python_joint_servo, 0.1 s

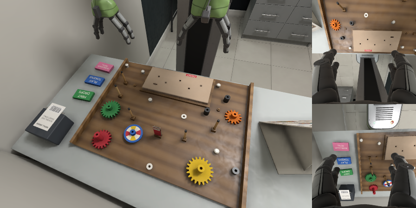R joints 17 -42 72 86 65 -154 -42, 360 -283 223, 0 0 -100, 0 100 0, 126, tips 18 -74 147, 18 74 147, -18 74 147, -18 -74 147. L joints -22 -44 90 69 113 156 -136, 379 80 268, 0 0 -100, 0 -100 0, 126, tips 18 74 147, 18 -74 147, -18 -74 147, -18 74 147. Torso joints 845. Base. Camera 838 122 596, -48 -26 -84, -35 93 -9
right.servo_j([0.298, -0.739, 1.250, 1.494, 1.130, -2.679, -0.739])
right.gripper.move(0.126)
right.move_thumb(0.018, -0.074, 0.147)
right.move_index(0.018, 0.074, 0.147)
right.move_middle(-0.018, 0.074, 0.147)
right.move_ring(-0.018, -0.074, 0.147)
left.servo_j([-0.375, -0.760, 1.570, 1.211, 1.972, 2.723, -2.365])
left.gripper.move(0.126)
left.move_thumb(0.018, 0.074, 0.147)
left.move_index(0.018, -0.074, 0.147)
left.move_middle(-0.018, -0.074, 0.147)
left.move_ring(-0.018, 0.074, 0.147)
torso.move(0.845)
base.move(0.000, 0.000, 0.000)

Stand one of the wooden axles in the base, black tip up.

right.servo_j([0.298, -0.732, 1.248, 1.489, 1.129, -2.678, -0.740])
left.servo_j([-0.374, -0.753, 1.568, 1.205, 1.975, 2.721, -2.364])
torso.move(0.838)
